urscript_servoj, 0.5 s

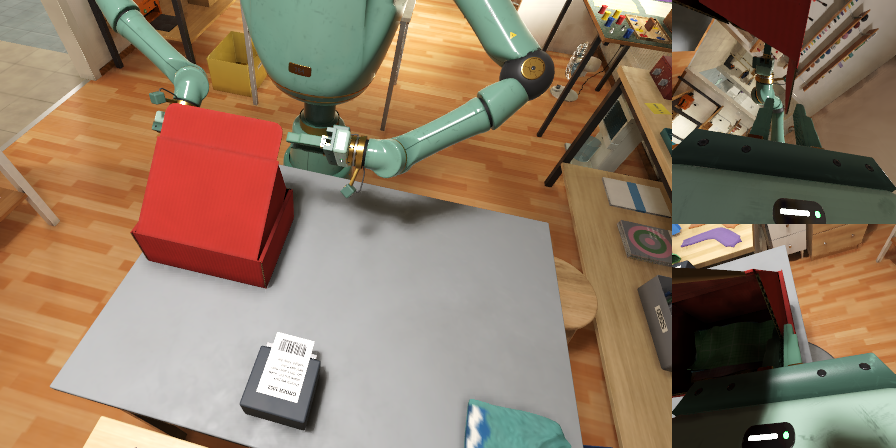R joints 52 51 -105 113 -1 -70 125, 433 -208 155, 81 10 -58, 12 -99 -1, 3. L joints 47 55 -91 103 -2 41 149, 352 79 270, 14 -99 -3, 54 5 84, 29. Torso joints 472. Base. Camera 917 349 784, -60 -17 -79, -35 94 6
servoj([0.9033, 0.8824, -1.8397, 1.9695, -0.0209, -1.2276, 2.1805]) # right
rq_move(249) # right
servoj([0.8175, 0.9555, -1.5921, 1.7949, -0.0292, 0.7185, 2.6035]) # left
rq_move(189) # left
set_torso([0.472])
set_base([0.000, 0.000, 0.0000])

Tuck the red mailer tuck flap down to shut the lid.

servoj([0.9035, 0.8797, -1.8384, 1.9668, -0.0146, -1.2304, 2.1800]) # right
rq_move(245) # right
servoj([0.8067, 0.9243, -1.5822, 1.7766, -0.0053, 0.7372, 2.6102]) # left
set_base([0.000, 0.000, -0.0001])
